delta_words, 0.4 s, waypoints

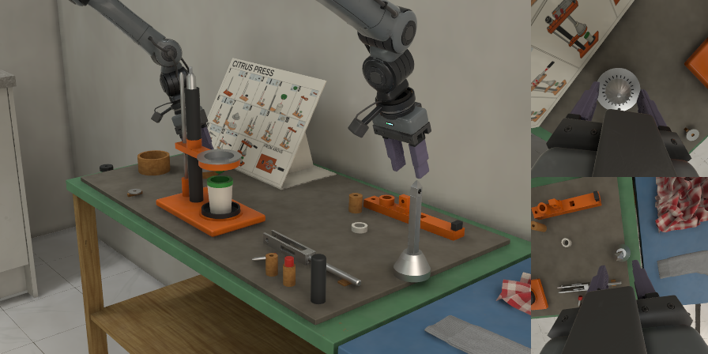R 263 455 1350, 27 94 22, 64 0 -77, 45. L -180 628 1986, 31 94 -13, -39 0 -92, 70. Base. Camera 1467, 0 33 94, 100 1 0

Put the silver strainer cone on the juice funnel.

R right 0 L right 5 down 15 near 2 tipaway 0
